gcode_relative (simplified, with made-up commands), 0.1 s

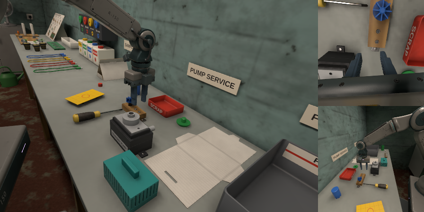R 578 126 92, 0 0 -100, 89 46 0, 39. Base. Camera 403 -480 400, 35 82 -46, 93 -35 10

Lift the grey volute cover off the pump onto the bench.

G91 G1 X-7.5 Y-15.7 Z9.3 A0.0 B0.0 C-0.7 S51.5
